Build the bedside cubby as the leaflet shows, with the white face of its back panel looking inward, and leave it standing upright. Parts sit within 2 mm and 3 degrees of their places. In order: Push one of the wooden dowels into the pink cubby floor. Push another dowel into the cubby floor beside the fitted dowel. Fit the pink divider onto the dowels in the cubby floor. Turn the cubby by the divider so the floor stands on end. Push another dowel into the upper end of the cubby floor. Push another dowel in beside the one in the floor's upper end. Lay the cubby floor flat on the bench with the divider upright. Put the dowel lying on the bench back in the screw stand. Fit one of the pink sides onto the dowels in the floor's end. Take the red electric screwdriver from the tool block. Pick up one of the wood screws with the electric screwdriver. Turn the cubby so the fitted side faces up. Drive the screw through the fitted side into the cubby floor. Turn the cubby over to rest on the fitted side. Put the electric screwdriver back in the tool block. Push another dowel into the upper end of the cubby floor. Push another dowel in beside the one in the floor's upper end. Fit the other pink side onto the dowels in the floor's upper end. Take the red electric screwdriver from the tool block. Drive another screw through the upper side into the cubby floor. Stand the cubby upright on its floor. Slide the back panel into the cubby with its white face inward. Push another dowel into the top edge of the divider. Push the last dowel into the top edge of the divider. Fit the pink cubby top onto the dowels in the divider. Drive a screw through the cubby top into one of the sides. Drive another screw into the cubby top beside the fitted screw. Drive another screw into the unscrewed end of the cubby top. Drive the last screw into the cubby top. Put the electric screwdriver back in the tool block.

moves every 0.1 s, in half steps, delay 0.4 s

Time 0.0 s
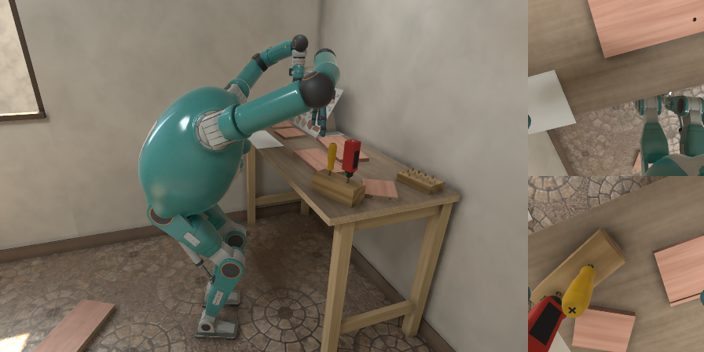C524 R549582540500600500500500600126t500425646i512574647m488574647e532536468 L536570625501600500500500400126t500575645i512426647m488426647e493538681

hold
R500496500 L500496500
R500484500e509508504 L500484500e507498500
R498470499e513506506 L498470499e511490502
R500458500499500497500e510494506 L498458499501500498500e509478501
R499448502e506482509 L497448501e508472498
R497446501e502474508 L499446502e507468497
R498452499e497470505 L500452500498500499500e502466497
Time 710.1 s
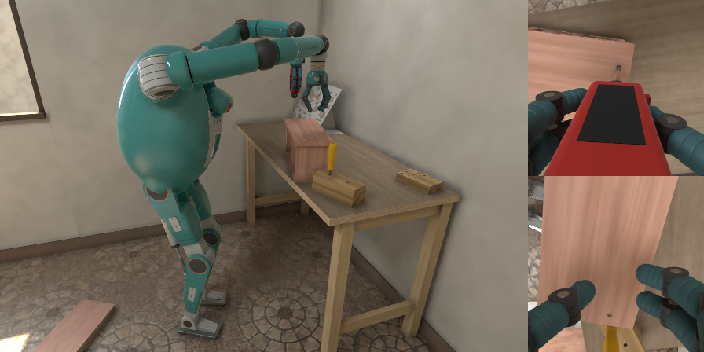C524 R550572575502600501596498529030t500476646i512523647m488523647e498518521 L534558630502600497489503599034t500525644i512473646m488474646e473500677

L498528504
L498528504
L500530504
hold
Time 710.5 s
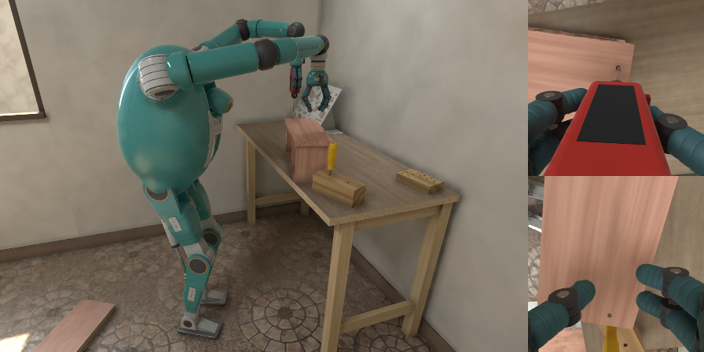C524 R550572575502600501596498529030t500476646i512523647m488523647e498518521 L534558630502600497489503599034t500525644i512473646m488474646e473500677

hold
L498530502
hold
L498530504
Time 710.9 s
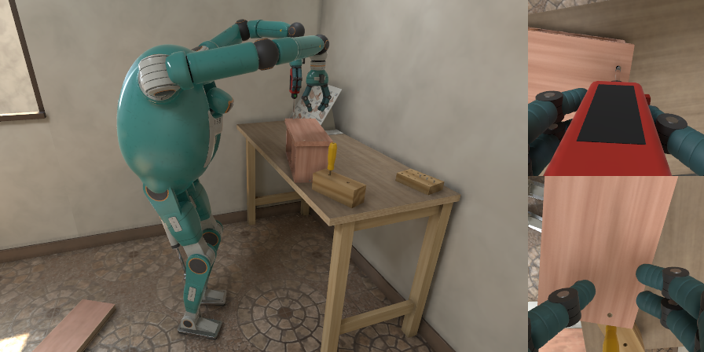C524 R550572575502600501596498529030t500476646i512523647m488523647e498517521 L534559630502600497489503599034t500525644i512473646m488474646e473500677

L500530504
hold
L500530504
L498530504
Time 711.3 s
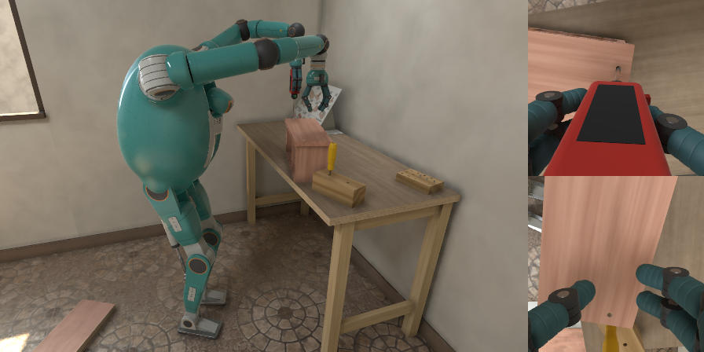C524 R550572575502600501596498529030t500476646i512523647m488523647e498517521 L534559630502600497489503599034t500525644i512473646m488474646e473500677

L498530502
L500532502
hold
hold
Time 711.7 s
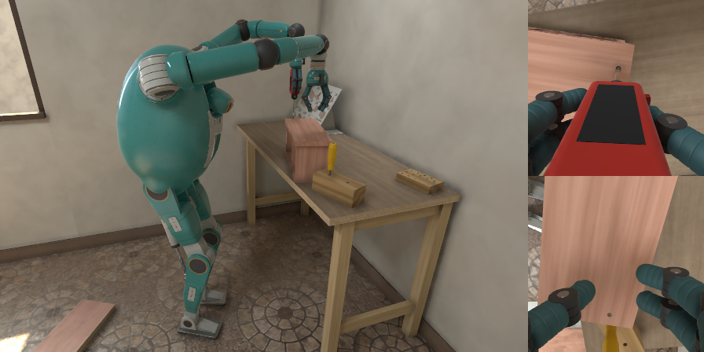C524 R550572575502600501596498529030t500476646i512523647m488523647e498517521 L534559630502600497488503599034t500525644i512473646m488474646e473501677

L498530504
L498530504
L500532504
hold
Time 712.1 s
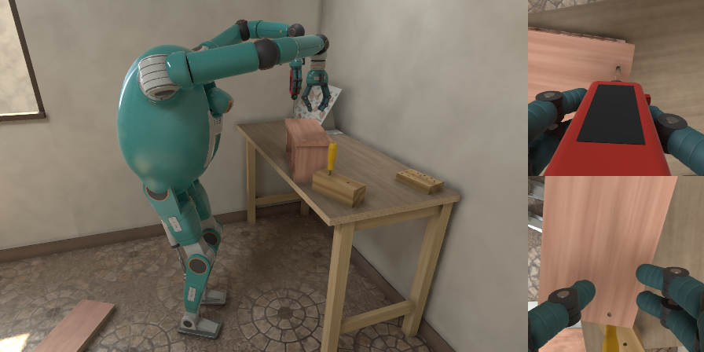C524 R550572575502600501596498529030t500476646i512523647m488523647e498517521 L534560630502600497488503599034t500525644i512473646m488474646e473501677

hold
hold
L498532502
hold
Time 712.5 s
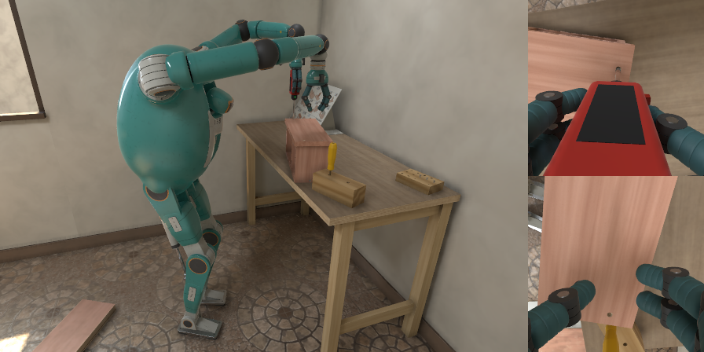C524 R550572575502600501596498529030t500476646i512523647m488523647e498517521 L534560630502600497488503599034t500525644i512473646m488474646e473501677

hold
hold
L500532504
hold
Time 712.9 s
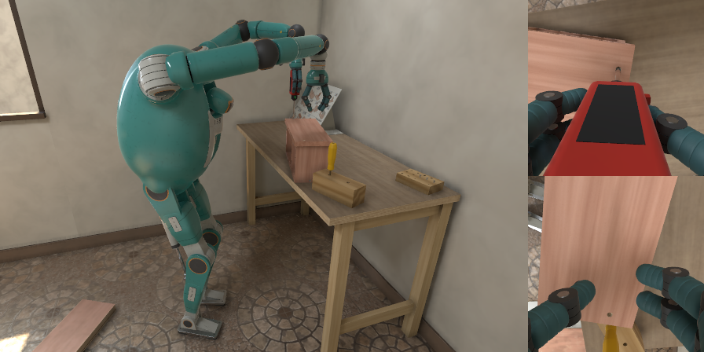C524 R550572575502600501596498529030t500476646i512523647m488523647e498517521 L534561630502600497488503599034t500525644i512473646m488474646e473501677

hold
hold
L498532504
hold
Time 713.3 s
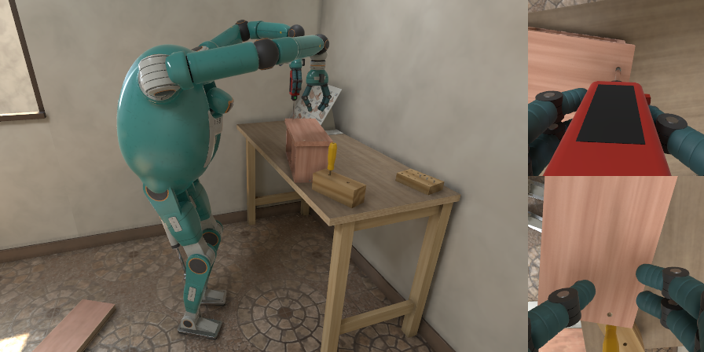C524 R550572575502600501596498529030t500476646i512523647m488523647e498517521 L534561630502600497488503599034t500525644i512473646m488474646e473501677

hold
L500532502
hold
L500532504
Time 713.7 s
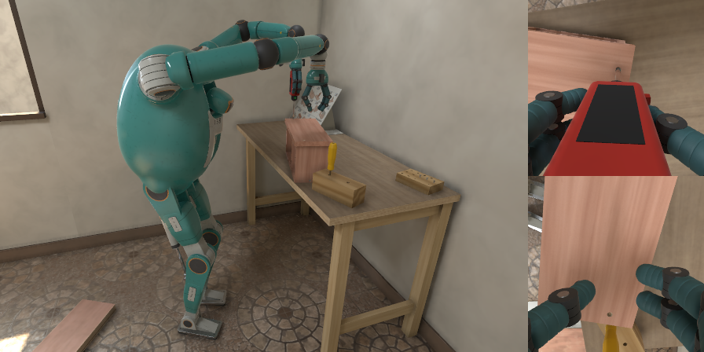C524 R550572575502600501596498529030t500476646i512523647m488523647e498517521 L534561630502600497488503599034t500525644i512473646m488474646e473501677

hold
L498532504
hold
hold
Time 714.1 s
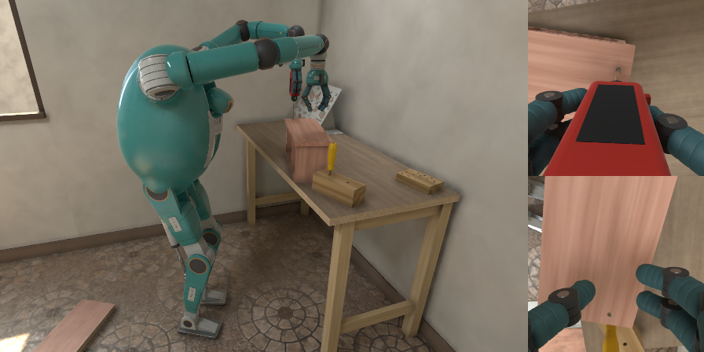C524 R550572575502600501596498529030t500476646i512523647m488523647e498517521 L534561630502600497488503599034t500525644i512473646m488474646e473501677

L500532502
L500532502
hold
L498532504
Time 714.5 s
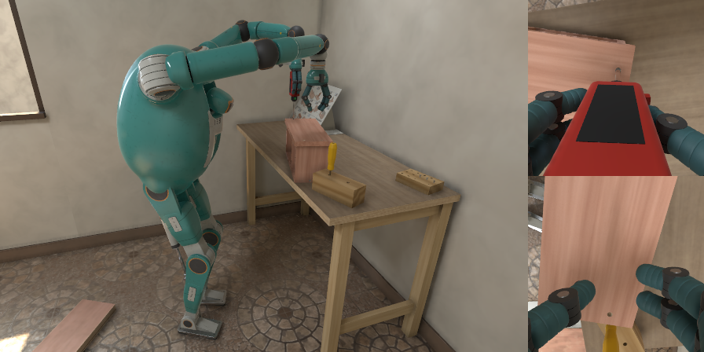C524 R550572575502600501596498529030t500476646i512523647m488523647e498517520 L534562630502600497488503599034t500525644i512473646m488474646e473501677

L498532504
hold
L500532502
L500534502
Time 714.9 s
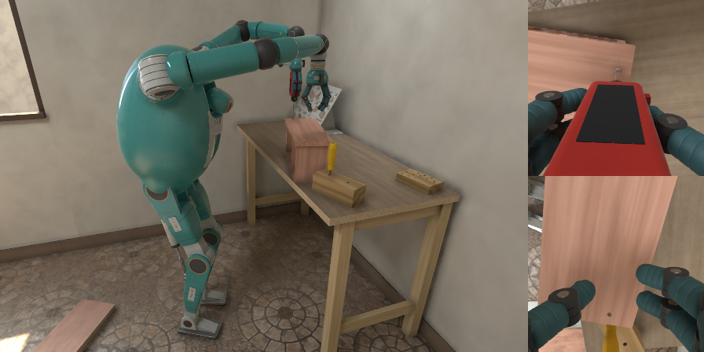C524 R550572575502600501596498529030t500476646i512523647m488523647e498517520 L534562630502600497488503599034t500525644i512473646m488474646e473501677

hold
hold
hold
hold
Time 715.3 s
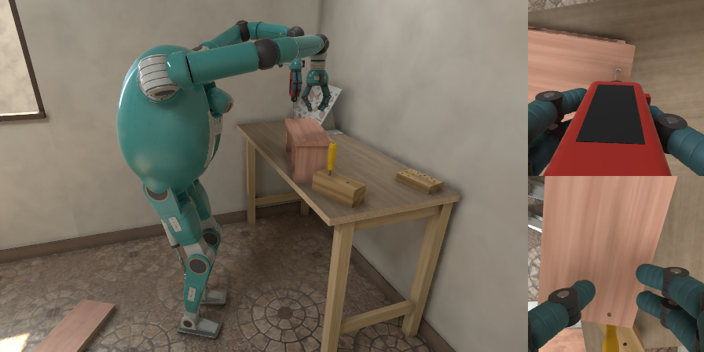C524 R550571575502600501596498529030t500476646i512523647m488523647e498517520 L534562630502600497487503599034t500525644i512473646m488474646e473501677

L498512504
L500490504
L502474504
L500462502
L498474498
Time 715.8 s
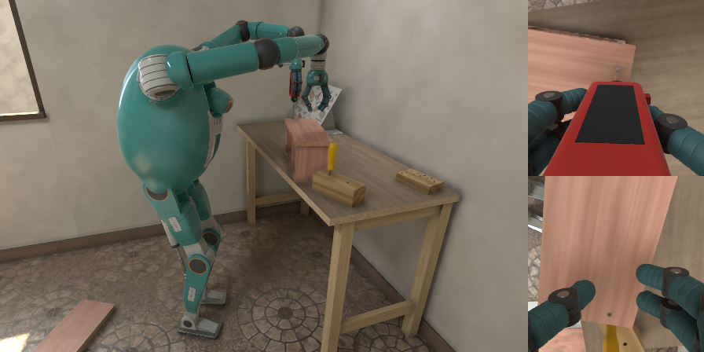C524 R550572575502600501596498529030t500476646i512523647m488523647e498518520 L534562630501600497487503599035t500525644i512473646m488474646e473501677

hold
L502502500
hold
hold
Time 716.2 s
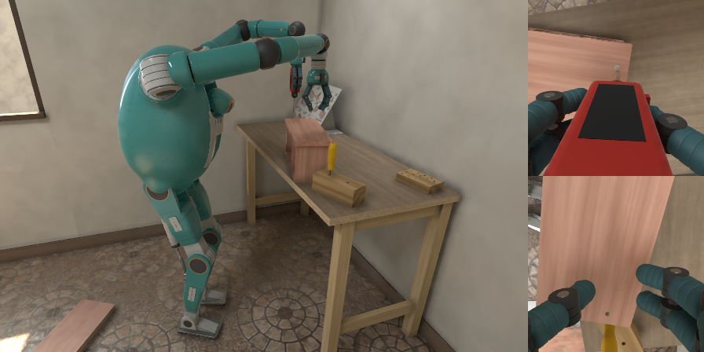C524 R550571576502600501596498529030t500476646i512523647m488523647e498517520 L533556631501600497489503599035t500525644i512473646m488474646e473500677

hold
L500504500
hold
hold
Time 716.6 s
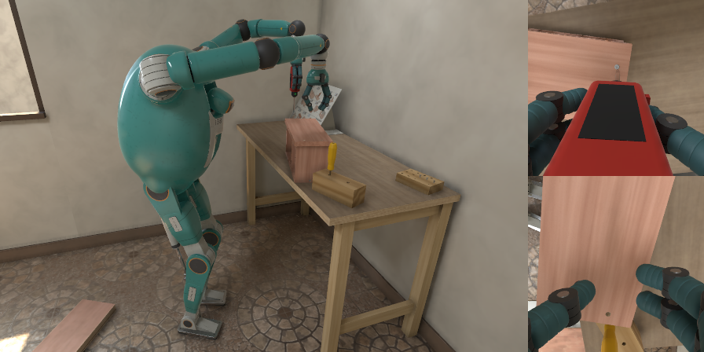C524 R550571576502600501596498529030t500476646i512523647m488523647e498517520 L534556631501600497489503599035t500525644i512473646m488474646e473500677

L500502498
hold
hold
B501500498
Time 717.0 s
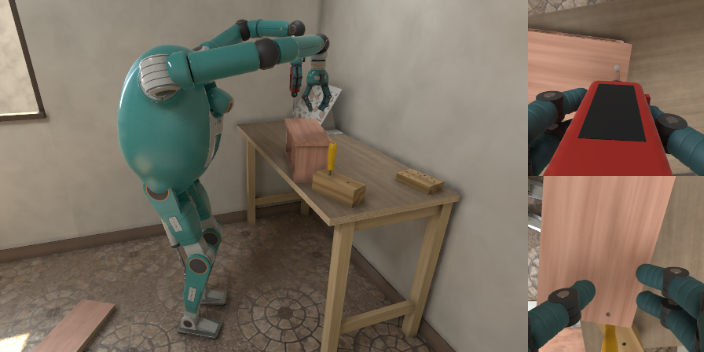C524 R550571576502600501596498529030t500476646i512523647m488523647e498517520 L534557631501600497489503599035t500525644i512473646m488474646e473500677

B504501490
L502500500 B509503479
B514504468
L506502499500500502500 B518505458
B522506449
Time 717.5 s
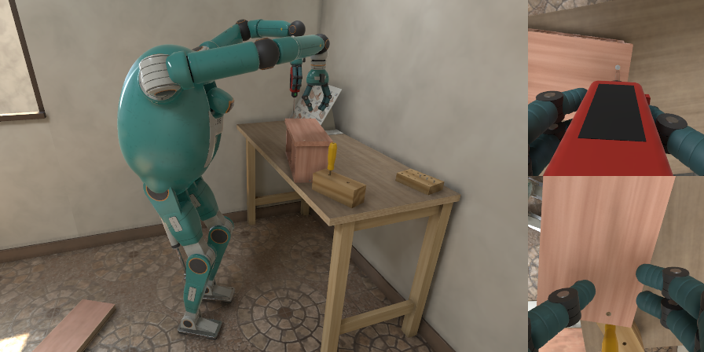C524 R550571574502600501596498528030t500476646i512523647m488523647e498517520 L535557630501600497490503599035t500525644i512473646m488474646e475500676

B526506441
B529507434
B531508428
B532508424
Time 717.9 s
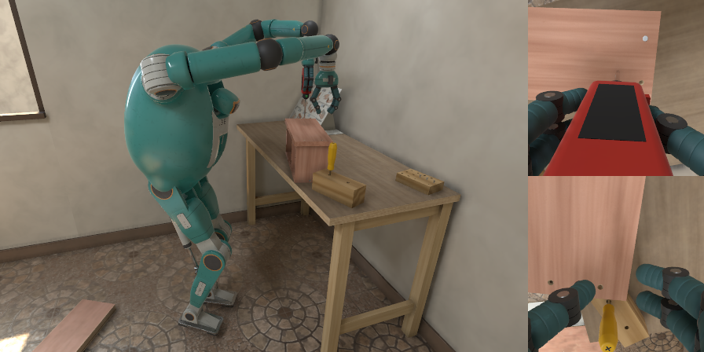C524 R560572559502600501599498516030t500476646i512523647m488523647e500517511 L551557616500600497503503600035t500525644i512473646m488474646e497500670

L500500500 B533507422
B534507422
B533508423
B532508426
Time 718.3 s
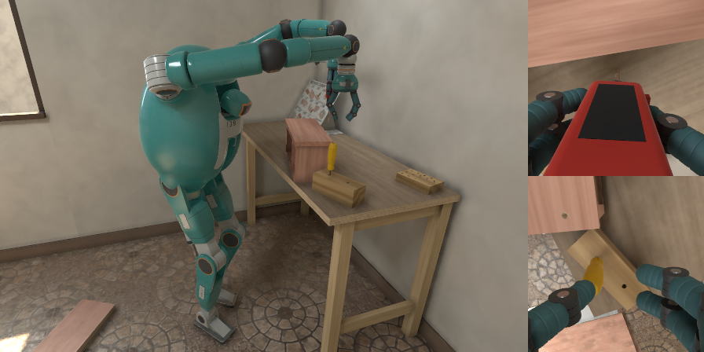C524 R571572531502600500600498494030t500476646i512523647m488523647e502517497 L575557588499600497524503597035t500525644i512473646m488474646e533500652

B530507430
B528506435
B525506442
B521506450
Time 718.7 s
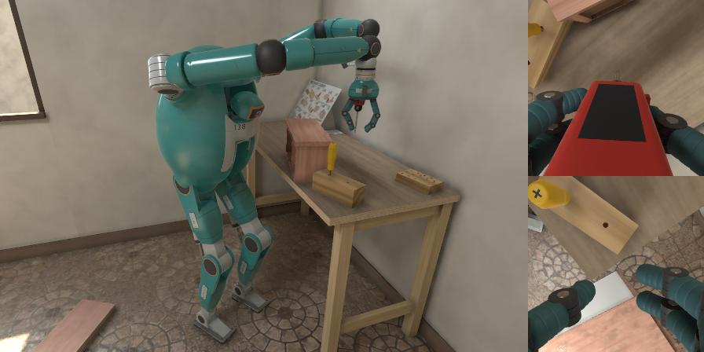C524 R575572493502600500595498468030t500476646i512523647m488523647e501517480 L594557548498600498549503587035t500525644i512473646m488474646e567500624

B517505459
B513504469
B508502480
B504501491
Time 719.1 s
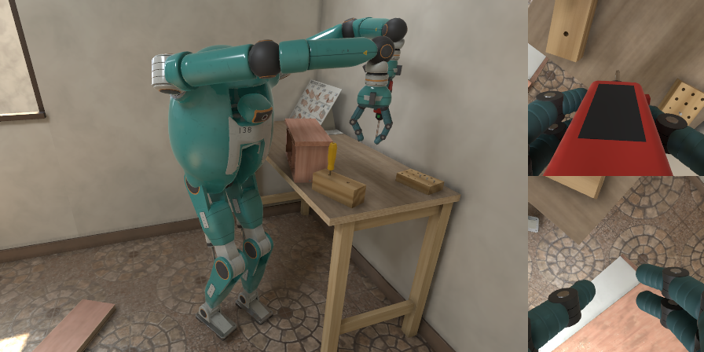C524 R573572469502600500588498453030t500476646i512523647m488523647e497517468 L600557519498600498563503578035t500525644i512473646m488474646e588500597

hold
hold
hold
hold
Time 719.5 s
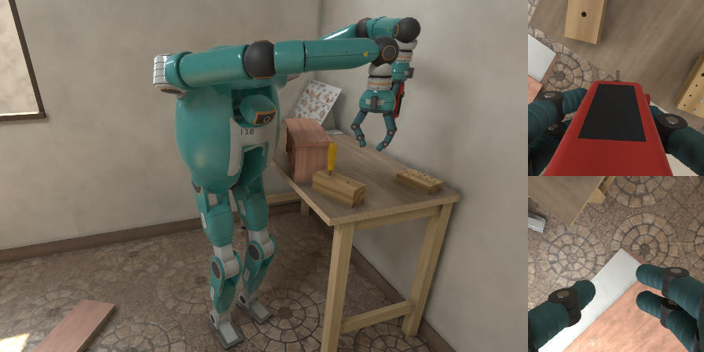C524 R571572462502600500585498448030t500476646i512523647m488523647e495517464 L601557510498600498567503575035t500525644i512473646m488474646e595500586

hold
L525512514500496500500
L551528532500492500500
L571540542502488501500
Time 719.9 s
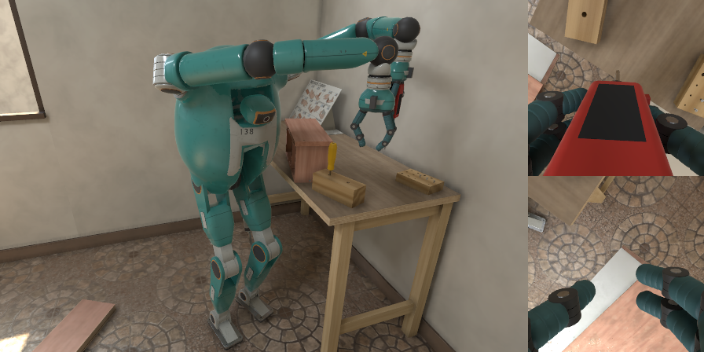C524 R571572462502600499586498448030t500476646i512523647m488523647e495517464 L601557511498600498567503575035t500525644i512473646m488474646e595500587

L581546546502486501500
L584548549500486500500
L582548550500486500500
L582548550500486500500
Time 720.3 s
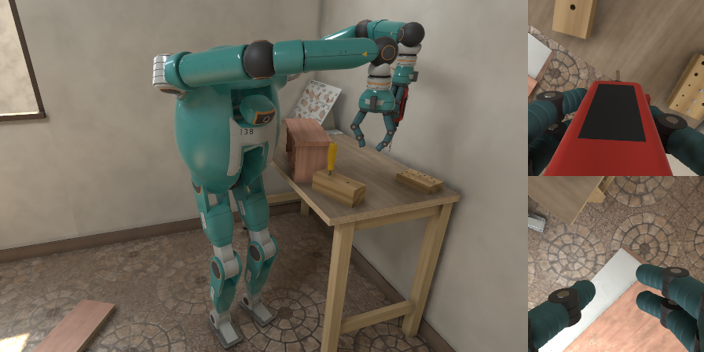C524 R571572462502600499586498448030t500476646i512523647m488523647e495517464 L611563516498600498562503578035t500525644i512473646m488474646e595503590

L582548550498484499500
L581546549500486497500e506516499
L577544548501486498500e506516492
L565538540500488497500e507512488
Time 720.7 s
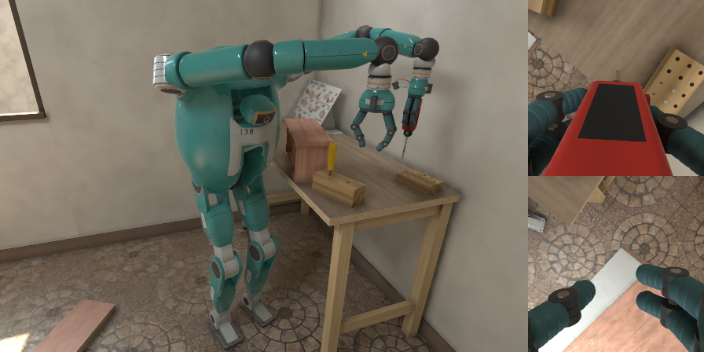C524 R571572462502600499586498448030t500476646i512523647m488523647e495517464 L629574527497600498553503584035t500525644i512473646m488474646e596508594

L556532535500490497500e506514489
L542524527500492497500
L533516520500494497500
L517508511
